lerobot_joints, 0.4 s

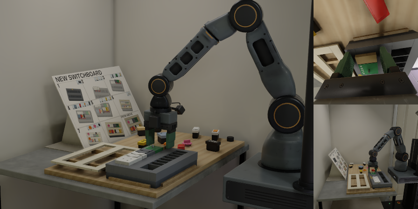R joints -17 18 118 0 44 107, 435 112 79, 0 0 -100, -100 0 0, 63. Torso joints 496. Base. Camera -374 1537 504, 49 -85 -18, -86 -50 1
{"j1.pos": -16.6, "j2.pos": 18.4, "j3.pos": 118.1, "j4.pos": 0.3, "j5.pos": 43.5, "j6.pos": 106.6, "grip.pos": 67, "t1.pos": 496.0, "forward.pos": 0.0, "left.pos": 0.0, "turn_left.pos": 0.0}

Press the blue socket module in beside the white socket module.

{"j1.pos": -12.9, "j2.pos": 16.0, "j3.pos": 115.9, "j4.pos": 0.3, "j5.pos": 47.9, "j6.pos": 107.2, "grip.pos": 67, "t1.pos": 495.9, "forward.pos": 0.1, "left.pos": 0.0, "turn_left.pos": 0.0}
